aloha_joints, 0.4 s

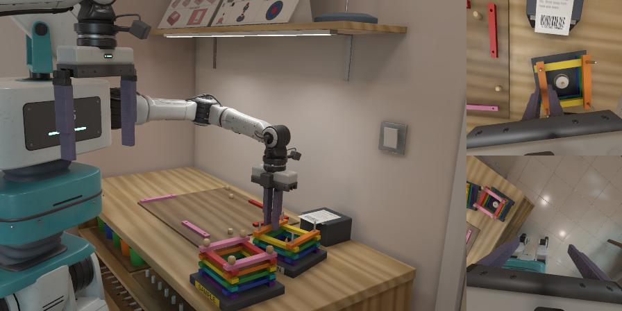R joints 137 31 -99 101 -47 98 -110, 356 -110 405, 0 0 -100, 0 -100 0, 128. L joints 74 75 -82 93 -95 83 96, 436 463 87, -1 0 -100, 98 -21 -1, 17. Torso joints 385. Base. Camera 925 -667 572, -47 85 -23, 87 49 3
[1.293, 1.304, -1.430, 1.617, -1.650, 1.453, 1.668, 0.13, 2.397, 0.534, -1.735, 1.761, -0.827, 1.705, -1.924, 1.00, 0.385, 0.000, 0.000, 0.000]

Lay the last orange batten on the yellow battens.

[1.286, 1.303, -1.432, 1.615, -1.652, 1.443, 1.667, 0.21, 2.397, 0.533, -1.736, 1.759, -0.827, 1.705, -1.924, 1.00, 0.385, 0.000, 0.000, 0.000]
